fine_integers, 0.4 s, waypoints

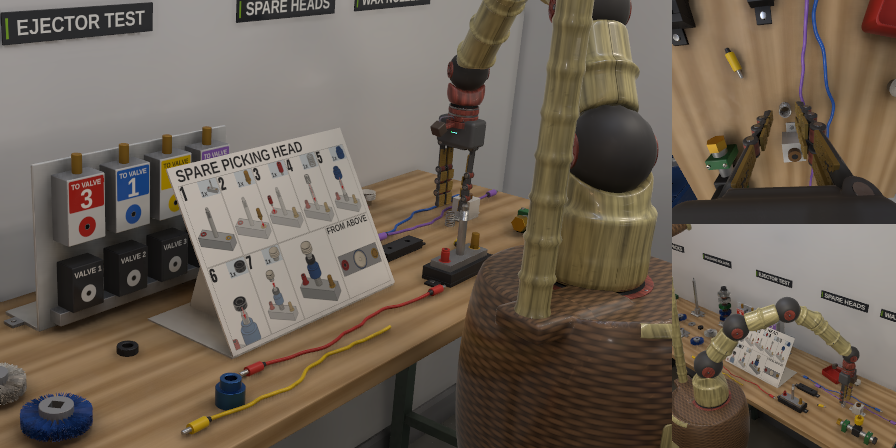R 638 -303 62, 1 0 -100, 98 20 1, 36. Base. Camera -800 1128 692, 75 -58 -33, -59 -80 6
63762,-30318,6203,19783,24356,147,3640,0,0,0

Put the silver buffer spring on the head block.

64053,-30133,2988,19785,24351,143,3640,2,1,1
